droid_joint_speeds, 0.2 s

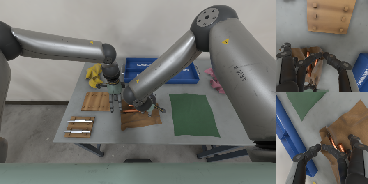R joints 103 -6 -132 112 -73 -23 56, 483 -80 62, 48 -27 -84, -74 39 -55, 0, tips 0 -11 144, 23 77 145, 0 6 145, -23 78 145. L joints 99 24 -118 100 -65 4 -15, 511 121 77, -1 0 -100, 100 0 -1, 0, tips 0 12 144, 23 -88 140, 0 -5 144, -23 -78 145. Torso joints 812. Base. Head 0 54. Camera 129 1 669, 58 0 -81, 0 -100 0

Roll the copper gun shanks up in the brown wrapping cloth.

[-0.01, -0.01, 0.00, -0.02, 0.00, 0.00, 0.00, 1.00, 0.000, -0.007, 0.004, 0.000, 0.000, 0.000, 0.000, 0.015, 0.013, 0.000, 0.000, 0.000, 0.00, 0.00, 0.00, 0.00, 0.00, 0.00, 0.00, 1.00, 0.000, 0.000, 0.000, 0.000, 0.000, 0.000, 0.000, 0.000, 0.000, 0.000, 0.000, 0.000, 0.000, 0.000, 0.000, 0.00, 0.00, 0.00]
